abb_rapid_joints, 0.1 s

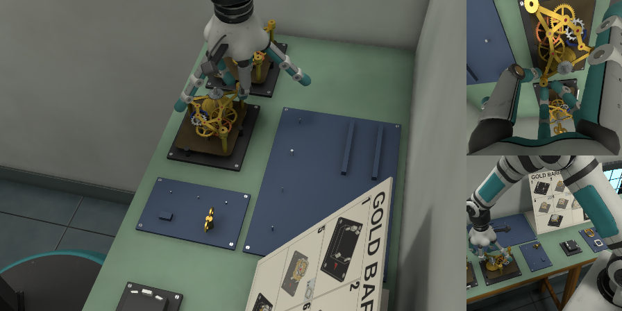R joints -4 39 103 0 37 -82, 590 34 79, 0 0 -100, 7 100 0, 26, tips 0 -21 147, 110 -36 132, 12 17 147, -12 17 147, -109 -35 133. Torso joints 768. Base. Camera 421 -609 711, 14 61 -78, 95 -30 -6
MoveAbsJ [-3.5,39.0,103.5,0.0,37.4,-82.3], vmax, fine, tool0;
g_MoveTo 25.7;
Set_thumb [0.0,-21.3,146.9];
Set_index [109.9,-35.7,131.9];
Set_middle [12.0,16.6,146.7];
Set_ring [-12.0,16.9,146.5];
Set_little [-108.5,-35.4,133.1];
Set_torso [768.4];
Set_base [0.0,0.0,0.0];

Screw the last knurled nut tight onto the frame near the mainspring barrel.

MoveAbsJ [-3.5,38.8,103.6,0.0,37.5,-82.3], vmax, fine, tool0;
Set_index [113.9,-36.7,127.9];
Set_middle [11.7,16.3,146.2];
Set_ring [-12.4,16.4,146.5];
Set_little [-111.8,-36.3,129.7];
Set_base [0.1,0.1,0.0];
